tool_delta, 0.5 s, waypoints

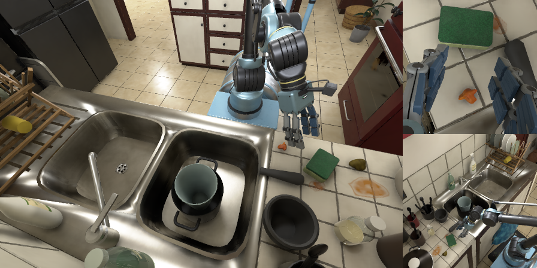R 278 461 333, 32 84 -43, -80 0 -60, 62. Camera 1385, -6 79 61, 100 7 0

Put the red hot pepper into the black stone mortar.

R469513449493517508491
